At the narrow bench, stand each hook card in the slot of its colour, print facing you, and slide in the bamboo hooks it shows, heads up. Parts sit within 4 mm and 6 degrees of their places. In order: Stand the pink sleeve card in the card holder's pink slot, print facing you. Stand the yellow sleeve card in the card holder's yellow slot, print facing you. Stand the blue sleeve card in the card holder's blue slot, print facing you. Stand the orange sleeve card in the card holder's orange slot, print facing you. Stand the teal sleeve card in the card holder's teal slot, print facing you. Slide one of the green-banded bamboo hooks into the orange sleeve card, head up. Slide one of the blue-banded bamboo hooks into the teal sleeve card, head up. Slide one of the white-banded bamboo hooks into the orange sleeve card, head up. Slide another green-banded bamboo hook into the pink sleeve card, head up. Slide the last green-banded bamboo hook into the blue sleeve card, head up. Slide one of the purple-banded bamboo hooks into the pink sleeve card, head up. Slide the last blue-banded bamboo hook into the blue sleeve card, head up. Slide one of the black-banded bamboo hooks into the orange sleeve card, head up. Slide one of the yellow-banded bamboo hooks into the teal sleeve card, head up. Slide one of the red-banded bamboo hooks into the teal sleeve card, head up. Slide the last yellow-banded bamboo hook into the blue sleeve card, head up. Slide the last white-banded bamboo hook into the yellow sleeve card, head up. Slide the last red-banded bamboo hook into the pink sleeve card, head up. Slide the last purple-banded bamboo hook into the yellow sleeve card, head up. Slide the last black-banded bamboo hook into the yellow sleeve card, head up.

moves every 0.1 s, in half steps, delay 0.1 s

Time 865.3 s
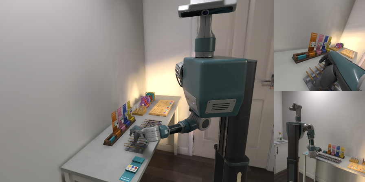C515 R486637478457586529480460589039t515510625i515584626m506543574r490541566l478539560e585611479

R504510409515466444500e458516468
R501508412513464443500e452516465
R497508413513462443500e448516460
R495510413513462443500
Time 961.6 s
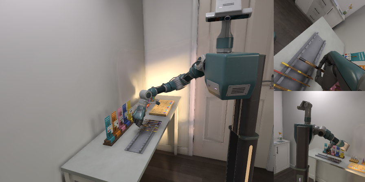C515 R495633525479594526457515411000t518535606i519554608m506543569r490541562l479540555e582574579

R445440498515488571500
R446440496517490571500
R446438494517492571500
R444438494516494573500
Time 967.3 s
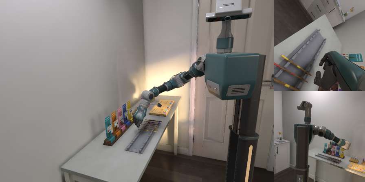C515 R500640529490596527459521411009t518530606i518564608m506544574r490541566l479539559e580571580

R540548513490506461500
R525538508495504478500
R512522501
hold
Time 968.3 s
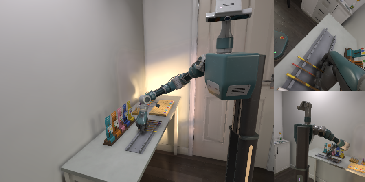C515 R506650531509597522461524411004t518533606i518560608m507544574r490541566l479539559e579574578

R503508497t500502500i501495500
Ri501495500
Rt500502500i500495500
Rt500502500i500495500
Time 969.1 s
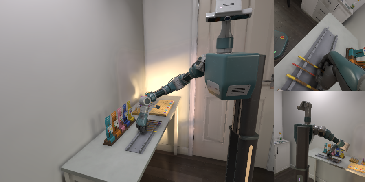C515 R507651531509597522461524411000t517536607i519553608m507544574r490541566l479539559e579575578

Rt500502499i500498499
Rt500502500l501500499
Rt500503500m500500499r500500499
R502496498m500500498l500500499
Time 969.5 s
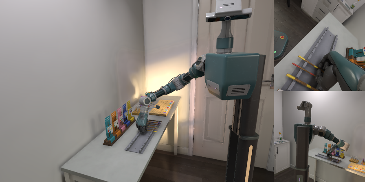C515 R506651531509597522461524411000t517536606i519553608m507544572r490541564l479539558e579575578

R502488498r500500499
R500478498l500501499
R500468498r500500499
R500460498
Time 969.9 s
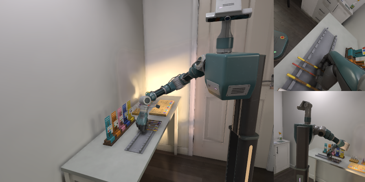C515 R506647531509597522461524411000t517536607i519553608m507544570r490541563l479540557e579573579

R493454496503498507500
R475448490506494520500
R456444484508490537500
R438438476512488556500
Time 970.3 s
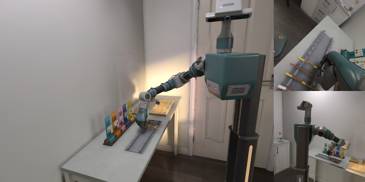C515 R501637529496597526461522411000t517536607i519553608m507544570r490541562l479540557e579570581

R431436468514486567500
R428434464513486571500
R427434461513486572500
R427434459513488572500
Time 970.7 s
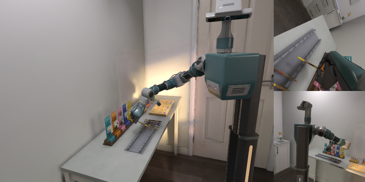C515 R485624523450581531461511409000t517536607i519553608m507544570r490541562l479540557e581572580

R428434455512490574500e515564462
R428436455512492574500
R428438453514496575500
R425436452516498575500
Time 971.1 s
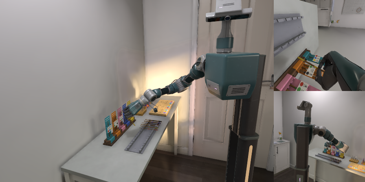C515 R469609515416544533463499407000t517536607i519553608m507544570r490541562l479540557e583586570

R426438453515498571500
R431446458514500565500
R444462467513502550500
R455478480509502535500
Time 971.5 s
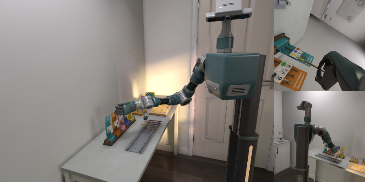C515 R454597507406502535465491407000t517536607i519553608m507544570r490541562l479540557e583604547

R471486492506500520500
R488496497
hold
hold
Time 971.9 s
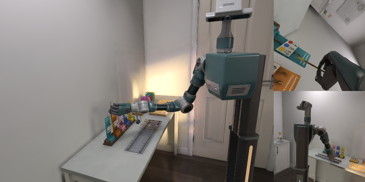C515 R450596506407493535466491407000t517536607i519553608m507544570r490541562l479540557e581607540

hold
hold
R494502501
R485508505
R482510506
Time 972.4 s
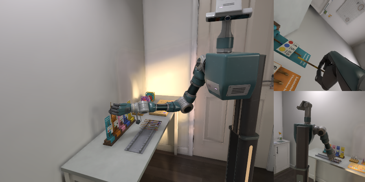C515 R449596507407493535466491407000t517536607i519553608m507544570r490541562l479540557e580607540

R487510505
R493512503
R500516500
R502520498
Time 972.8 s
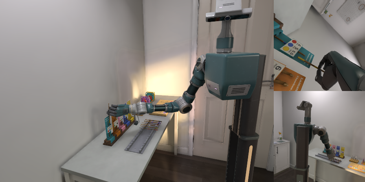C515 R447599508407493535466491407000t517536607i519553608m507544570r490541562l479540557e579607538

R503522497
R502516498
R502504498
hold
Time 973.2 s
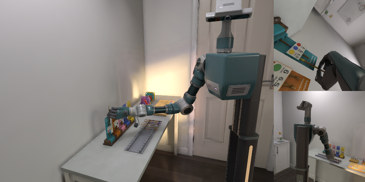C515 R447602508407493535466491407000t517536607i519553608m507544570r490541562l479540557e580608536

hold
R502506498
R502514498
R502520498498500502500
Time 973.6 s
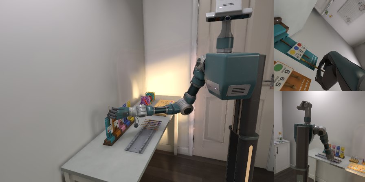C515 R447604508407493535466491407000t517536607i519553608m507544570r490541562l479540557e580609535

R503518497
R502526498498500500500
R500530500499500496500
R500528500
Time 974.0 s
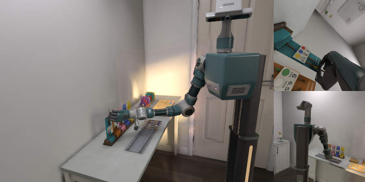C515 R447610508407495535465489407000t517536607i519553608m507544570r490541562l479540557e581610531

R500518498
R502510498
hold
hold
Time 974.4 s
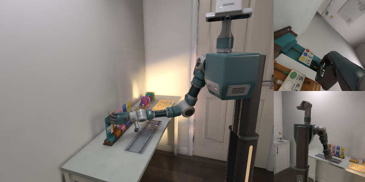C515 R447612508407495535465490407000t517536607i519553608m507544570r490541562l479540557e581610530

hold
Ri500499500
R507498495500500498500t500499500i500500501
R529502490498500491500i500501500
R552508485494500482500t500498500i500502499
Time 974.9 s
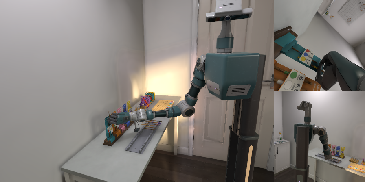C515 R448612508406498535465490407000t517535607i519553609m507544570r490541562l479540557e582610532

R572514489489502465500t500498500i500503499
R581520495485502448500t500493500i499509500m500500502r500500502l500500501
R582526508485502437500t500495500l500500502e495422640
R580530516484500433500t500498500i499506500m500500502e484412626
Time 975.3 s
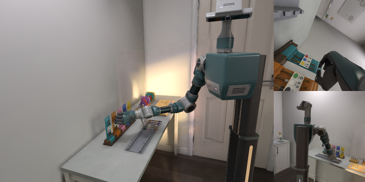C515 R461616506410524535462492408005t517531607i518559608m507544571r491541563l479540557e586602553

R577532523486502433500m500500502r500500502e478408608
R575532531487502431500l500499501e475408593
R573534539488504432500
R574534545488506432500
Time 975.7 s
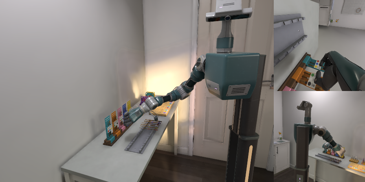C515 R480626513435569531460504408007t517531607i518563608m507544573r491541566l478539559e582584572

R575538551490508432500
R573540557492508433500
R574546564494510433500m499500501
R573550567496514436500
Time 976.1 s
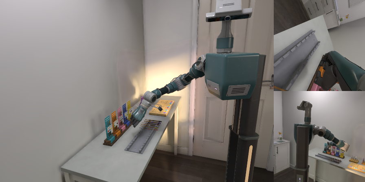C515 R494634522469590530460516410007t517531607i518563608m507544574r491541566l478539559e581573580

R563552565496514444500
R551548556496512454500
R533540538499508469500
R520530521500504482500
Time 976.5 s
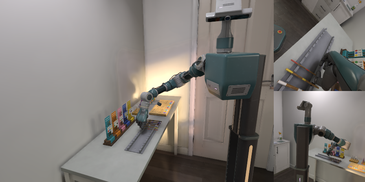C515 R507645535506596529461529412007t517531607i518563608m506544574r491541566l478539559e580571581

R509518506
R504506501500502498500
R502500498
hold
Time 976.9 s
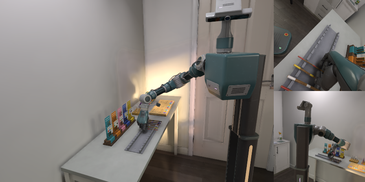C515 R509648537511595529461531413007t517531607i518563608m506544574r491541566l478539559e580572580

hold
R500508498t500505500i500495500
R502518498
R502518498i500495500
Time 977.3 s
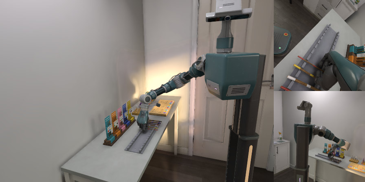C515 R509650537511595529461531413002t517534607i518560608m506544574r491541566l478539559e580573580

R502508498i501495500
Ri501495500
Rt501501500i501495500
Rt500502500i500495500
